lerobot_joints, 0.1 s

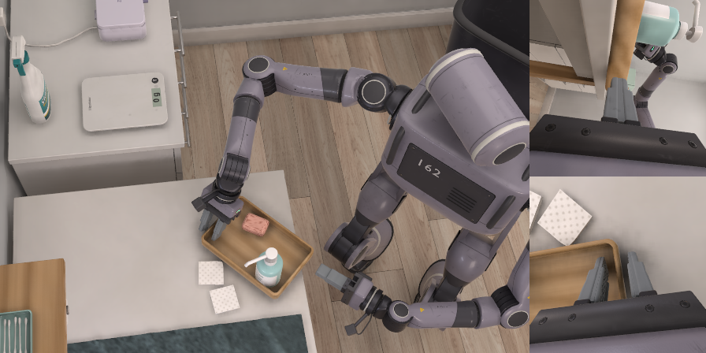R joints 52 70 -52 103 -114 73 31, 500 -410 27, 42 -1 -91, -2 -100 0, 30. L joints 29 11 -51 85 -69 37 9, 416 -127 18, 7 -100 0, -1 0 100, 0. Torso joints 227. Camera 1089 77 1706, -41 -25 -88, -59 80 6
{"right_j1.pos": 52.0, "right_j2.pos": 70.2, "right_j3.pos": -51.5, "right_j4.pos": 102.9, "right_j5.pos": -113.9, "right_j6.pos": 72.9, "right_j7.pos": 30.6, "right_grip.pos": 32, "left_j1.pos": 28.9, "left_j2.pos": 10.7, "left_j3.pos": -51.2, "left_j4.pos": 85.4, "left_j5.pos": -68.9, "left_j6.pos": 37.3, "left_j7.pos": 9.3, "left_grip.pos": 0, "t1.pos": 227.3}

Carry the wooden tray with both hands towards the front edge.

{"right_j1.pos": 52.0, "right_j2.pos": 70.2, "right_j3.pos": -51.5, "right_j4.pos": 102.8, "right_j5.pos": -113.9, "right_j6.pos": 72.9, "right_j7.pos": 30.6, "right_grip.pos": 0, "left_j1.pos": 28.9, "left_j2.pos": 10.7, "left_j3.pos": -51.2, "left_j4.pos": 85.3, "left_j5.pos": -68.9, "left_j6.pos": 37.3, "left_j7.pos": 9.3, "left_grip.pos": 43, "t1.pos": 227.3}
